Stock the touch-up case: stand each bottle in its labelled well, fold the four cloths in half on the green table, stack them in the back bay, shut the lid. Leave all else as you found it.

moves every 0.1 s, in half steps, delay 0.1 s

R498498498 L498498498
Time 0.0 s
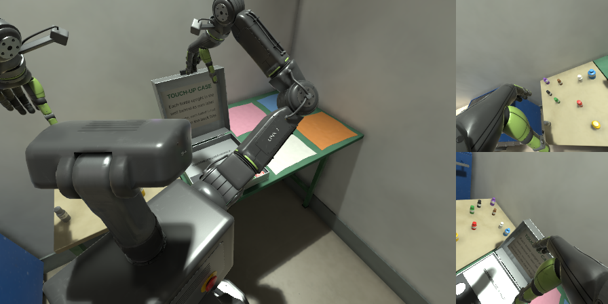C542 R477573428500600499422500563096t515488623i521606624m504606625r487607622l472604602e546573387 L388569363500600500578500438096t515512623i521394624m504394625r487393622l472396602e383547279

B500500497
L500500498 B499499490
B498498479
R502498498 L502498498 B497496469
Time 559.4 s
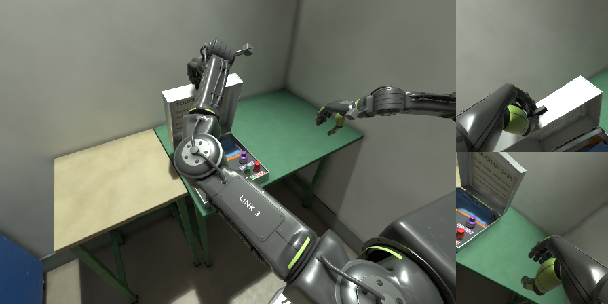C542 R587616415490598518453480586040t515519624i521574626m504574625r487575622l472577609e680581383 L479583433488594533548535419005t516462623i522442624m505441624r488441622l472443609e487572326

L518508469508500503500
L519510464508500505500
L519512464508500505500
L519512464508500505500
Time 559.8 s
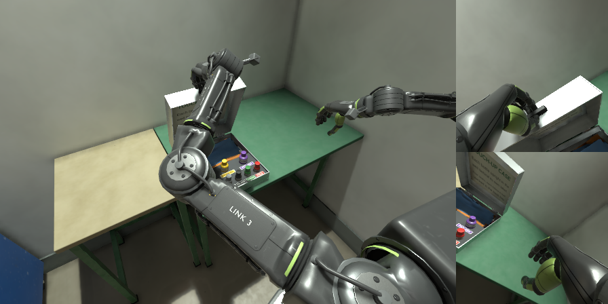C542 R587616415490598518453480586040t515519624i521574626m504574625r487575622l472577609e681581383 L482585427485591539546541421005t516462623i522442624m505441624r488441622l472443609e481576320

L520512466510500505500
L518514467510500505500
L518514467508500505500
L518516467508500505500
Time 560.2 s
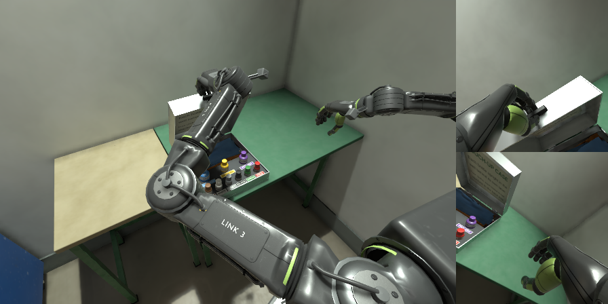C542 R587616415490598518453480586040t515519624i521574626m504574625r487575622l472577609e681581383 L487588420481587546544549425005t516462623i522442624m505441624r488441622l472443609e476580313

L518516469508500505500e486512477
L516518469508500505500
L516518469510500505500
L516520469510500505500
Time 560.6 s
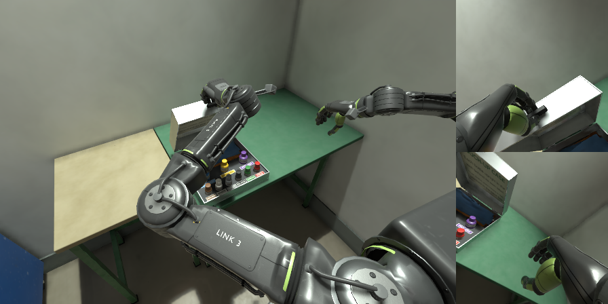C542 R587616415490598518453480586040t515519624i521574626m504574625r487575622l472577609e681581383 L491592413478582552542556429005t516462623i522442624m505441624r488441622l472443609e472583308

L516520469508500505500
L516522469508500505500
L514522471508500505500
L514524471508498505500
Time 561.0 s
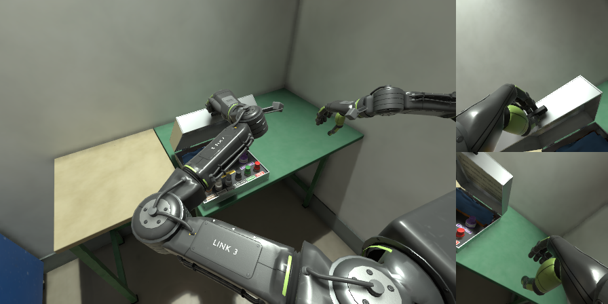C542 R587616415490598518453480586040t515519624i521574626m504574625r487575622l472577609e681581383 L494596407474577558539563433005t516462623i522442624m505441624r488441622l472443609e470588303

L514524471511498507500
L512526473511500507500e495518482
L512526473508500505500e497514486
L512526473508500505500
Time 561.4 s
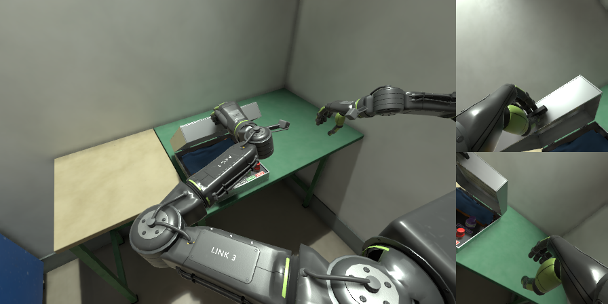C542 R587616415490598518453480586040t515519624i521574626m504574625r487575622l472577609e681581383 L498602402471571564536570439005t516462623i522442624m505441624r488441622l472443609e469593299

L510528475508500505500
L510528475508498505500
L510530475508498505500
L510530475510500505500
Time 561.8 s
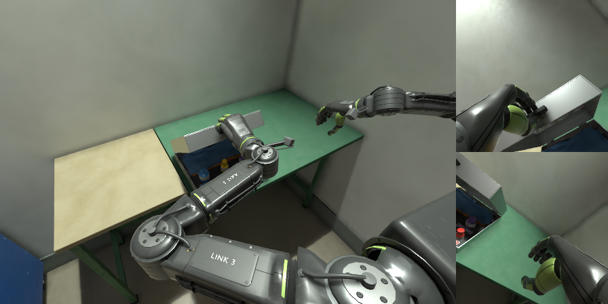C542 R587616415490598518453480586040t515519624i521574626m504574625r487575622l472577609e680581383 L501607396468565569533576444005t516462623i522442624m505441624r488441622l472443609e469597296

L510532477510500505500
L508532477508500505500
L508532479508498505500
L508534479511498507500e504522494
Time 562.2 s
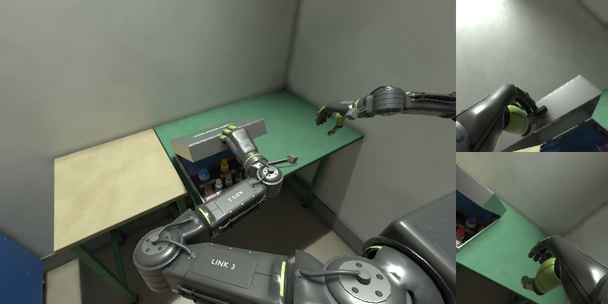C542 R587616415490598518453480586040t515519624i521574626m504574625r487575622l472577609e680581383 L504614392465558573530581449005t517462623i522443624m505441624r488441622l472443609e469603294

L506534479511500507500
L507534481508500505500
L507534481508498505500
L505536484508498505500
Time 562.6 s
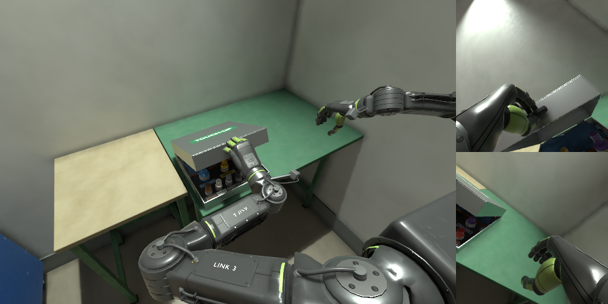C542 R587616415490598518453480586040t515519624i521574626m504574625r487575622l472577609e680581383 L506621387463551578526586456005t517462623i522443624m505441624r488441622l472443609e470609292

L505536484510500505500
L505536484511500507500
L505536486509498507500e508520501
L503536488508498505500
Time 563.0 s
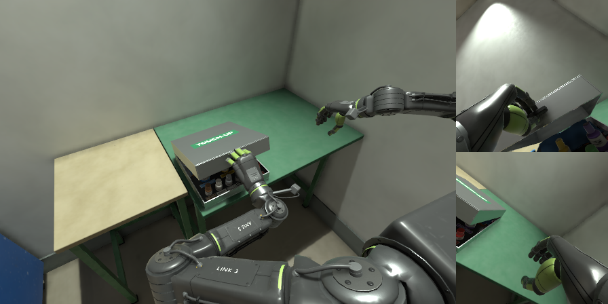C542 R587616415490598518453480586040t515519624i521574626m504574625r487575622l472577609e680581383 L508629384461543581522590463005t517462623i522443624m505441624r488441622l472443609e472615290

L503536488510498505500
L503538488509498507500
L501538488509500507500
L501538490510500505500
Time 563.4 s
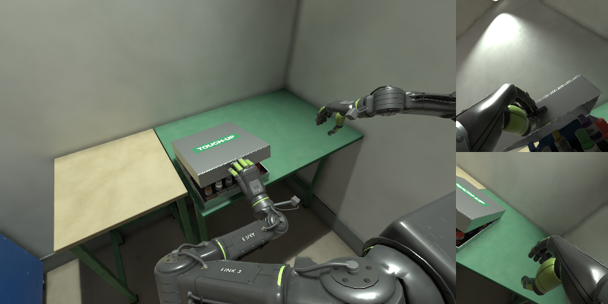C542 R587616415490598518453480586040t515519624i521574626m504574625r487575622l472577609e680581383 L510637381459535584517594470005t517463623i522443624m505442624r488441622l472443609e475620290

L501538492510498505500
L499536492508498505500e513518507
L500528494506500506500
L498522496504500504500t501484494i498510497m500503499
